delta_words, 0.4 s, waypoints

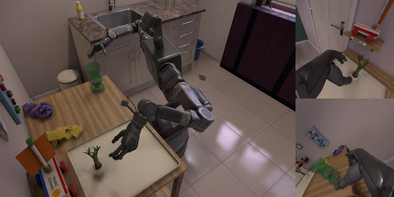R -366 767 1295, 14 27 -95, -99 -3 -15, 96, tips 15 -12 123, 21 104 125, 4 107 125, -13 107 122, -28 103 103. L -144 738 483, -70 71 -4, -6 0 100, 55, tips 15 -12 125, 24 -82 125, 6 -81 125, -10 -40 66, -21 -39 59. Base. Camera 921, 0 68 73, 100 0 0

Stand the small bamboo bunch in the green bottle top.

R right 0 tipaway 0t500500500i500502500m500500500r500499500l500501499 L left 6 down 7 near 8 tipaway 0t500500500m500500500r500500499l500500500 B500501500
